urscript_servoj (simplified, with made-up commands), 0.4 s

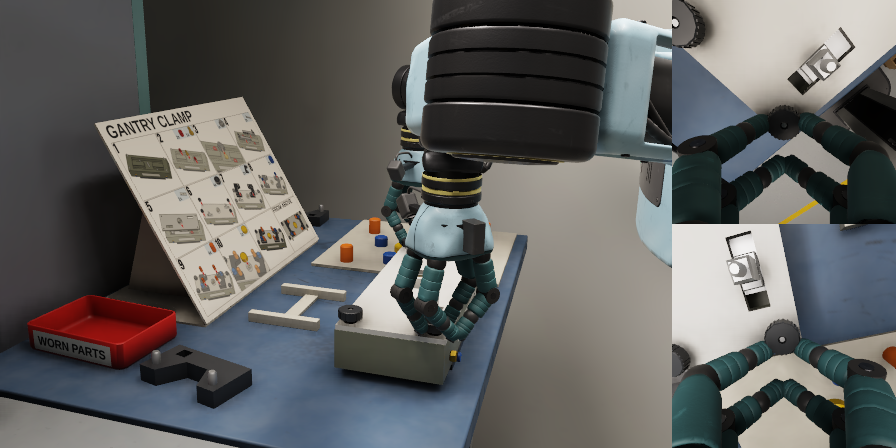R joints 94 51 -96 116 -89 87 -102, 420 -171 75, -1 0 -100, 98 -21 -1, 14, tips 17 -16 130, 19 15 131, -19 5 127, -19 -5 127. L joints 109 58 -110 140 -87 80 -54, 315 160 75, 0 0 -100, -70 -71 0, 19, tips 21 17 131, 19 -18 131, -19 -4 127, -19 6 127. Torso joints 681. Base. Camera 200 834 370, 32 -91 -26, -94 -33 0
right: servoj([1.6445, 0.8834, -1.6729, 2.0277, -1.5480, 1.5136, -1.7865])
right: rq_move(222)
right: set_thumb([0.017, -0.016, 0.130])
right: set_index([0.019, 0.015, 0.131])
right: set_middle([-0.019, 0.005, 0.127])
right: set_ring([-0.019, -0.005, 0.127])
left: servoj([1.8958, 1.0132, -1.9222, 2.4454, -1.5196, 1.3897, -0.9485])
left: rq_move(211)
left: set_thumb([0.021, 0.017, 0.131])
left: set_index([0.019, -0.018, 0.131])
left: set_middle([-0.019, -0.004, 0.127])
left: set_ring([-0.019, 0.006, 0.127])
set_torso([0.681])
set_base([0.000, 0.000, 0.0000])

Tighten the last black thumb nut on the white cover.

right: servoj([1.6441, 0.9058, -1.6665, 2.0400, -1.5493, 1.5031, -1.8310])
right: rq_move(190)
right: set_thumb([0.018, -0.024, 0.131])
right: set_index([0.019, 0.023, 0.131])
right: set_middle([-0.019, 0.017, 0.128])
right: set_ring([-0.019, -0.017, 0.128])
left: servoj([1.8957, 1.0132, -1.9225, 2.4469, -1.5201, 1.3905, -0.9594])
left: rq_move(246)
left: set_thumb([0.019, -0.012, 0.115])
left: set_index([0.021, 0.023, 0.104])
left: set_middle([-0.019, 0.022, 0.107])
left: set_ring([-0.019, -0.021, 0.108])
set_base([0.000, 0.000, 0.0002])
